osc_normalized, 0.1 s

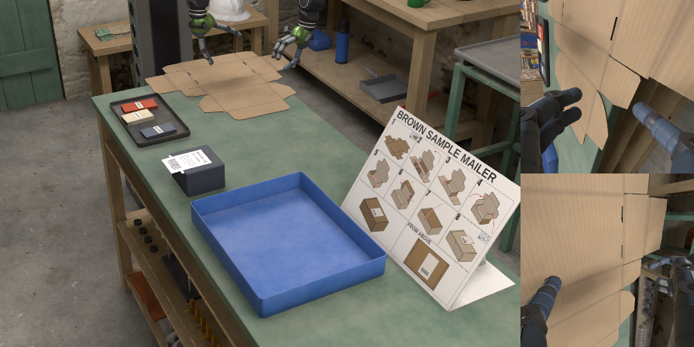R 561 3 956, 8 57 -82, -4 82 57, 121, tips 0 -62 150, 12 77 147, -12 75 147. L 650 196 903, 18 -77 -62, -14 60 -79, 55, tips 0 37 146, 12 -35 147, -12 -35 146. Base. Camera 2642 -863 1878, -76 37 -54, 44 90 0

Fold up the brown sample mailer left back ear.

[0.000, 0.000, 0.000, 0.000, 0.000, 0.000, -0.32, 0.000, 0.028, -0.005, 0.000, -0.051, 0.016, 0.000, -0.035, 0.010, 0.000, 0.000, 0.000, 0.000, 0.000, 0.000, 0.13, 0.000, 0.000, 0.000, 0.000, 0.000, 0.000, 0.000, 0.000, 0.000, 0.000, 0.000, 0.000]
